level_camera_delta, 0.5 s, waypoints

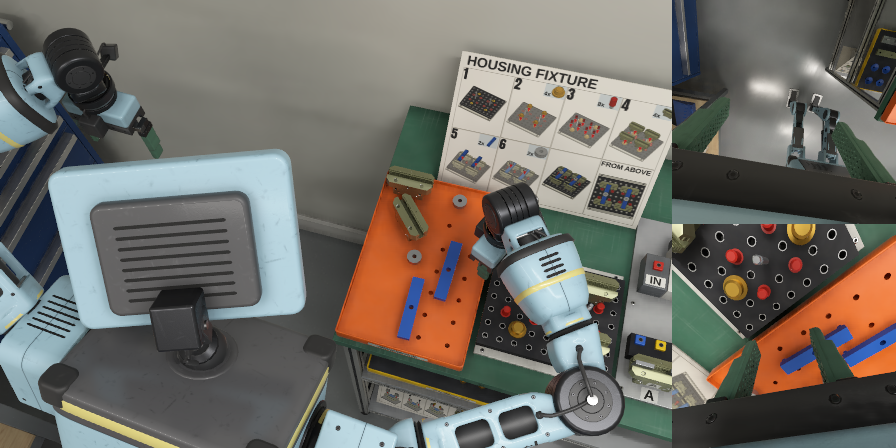R 201 1172 502, 0 100 -1, -68 0 -74, 54. L -438 932 644, 0 100 0, 94 0 -35, 110. Base. Camera 1294, -7 89 45, 100 8 0

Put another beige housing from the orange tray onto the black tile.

R360513625501545500503 L500500500 B500500500
